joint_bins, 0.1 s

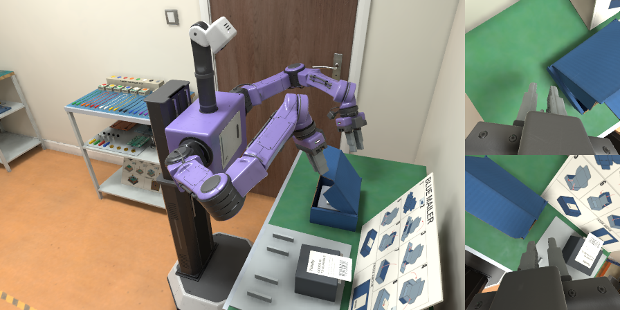R joints 109 45 101 116 -48 -121 65, 471 -124 1028, 40 2 -92, 67 -69 27, 20. L joints 106 52 86 103 -60 -84 31, 563 154 946, 33 -28 -90, -71 -71 -4, 20. Torso joints 623. Base. Camera 567 -984 1641, -34 76 -55, 93 36 -7

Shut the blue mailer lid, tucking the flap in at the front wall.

124 113 130 110 135 120 110 54 122 114 133 104 141 118 103 54 128 128 128 128
